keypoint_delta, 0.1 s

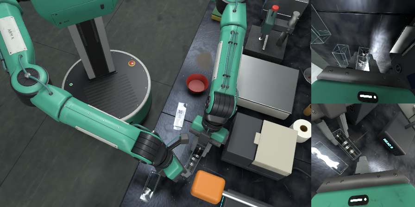R 83 869 219, 59 80 -14, 40 -44 -81, 0. L 136 896 306, -22 90 -36, 86 1 -51, 32. Camera 921, -2 88 48, 100 2 0

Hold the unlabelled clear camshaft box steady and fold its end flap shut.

R498519498500500500500500500 L500500500493499504506499497
